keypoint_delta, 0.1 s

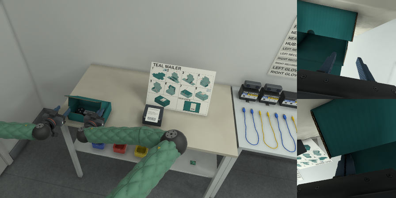R -239 986 925, 28 9 96, -96 -7 29, 2. L -456 966 905, 24 18 95, -97 -4 25, 56. Base. Camera 1891, 3 69 72, 100 -5 0

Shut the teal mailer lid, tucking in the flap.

R499500500497500501505500498 L456445492537534492520562460 B500500499
